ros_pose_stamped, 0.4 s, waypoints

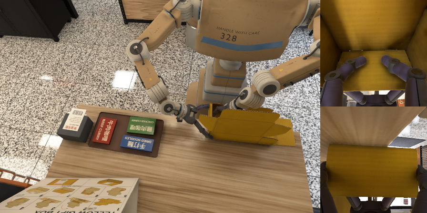R 437 -96 37, -7 85 -52, -100 -9 0, 126, tips 0 -81 142, 0 78 143. L 437 -85 40, 3 -44 -90, 100 6 0, 26, tips 0 22 146, 0 -20 146. Base. Camera 866 -184 882, -48 -16 -86, -19 98 -8
right_pose: {position: {x: 0.4371, y: -0.0958, z: 0.0371}, orientation: {x: -0.642, y: 0.588, z: 0.361, w: 0.334}}
right_gripper: {position: 0.1261}
right_thumb: {thumb_x: 0.0000, thumb_y: -0.0806, thumb_z: 0.1419}
right_index: {index_x: 0.0000, index_y: 0.0781, index_z: 0.1434}
left_pose: {position: {x: 0.4371, y: -0.0848, z: 0.0400}, orientation: {x: 0.668, y: 0.709, z: -0.156, w: 0.167}}
left_gripper: {position: 0.0256}
left_thumb: {thumb_x: 0.0000, thumb_y: 0.0217, thumb_z: 0.1461}
left_index: {index_x: 0.0000, index_y: -0.0205, index_z: 0.1461}
base: {forward: 0.0000, left: 0.0000, turn_left: 0.000}

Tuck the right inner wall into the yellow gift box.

right_pose: {position: {x: 0.4355, y: -0.0893, z: 0.0368}, orientation: {x: -0.643, y: 0.588, z: 0.362, w: 0.333}}
right_thumb: {thumb_x: 0.0000, thumb_y: -0.0506, thumb_z: 0.1513}
right_index: {index_x: 0.0000, index_y: 0.0344, index_z: 0.1518}
left_pose: {position: {x: 0.4371, y: -0.0910, z: 0.0282}, orientation: {x: 0.665, y: 0.710, z: -0.155, w: 0.172}}
left_gripper: {position: 0.0293}
left_thumb: {thumb_x: 0.0000, thumb_y: 0.0219, thumb_z: 0.1464}
left_index: {index_x: 0.0000, index_y: -0.0232, index_z: 0.1486}
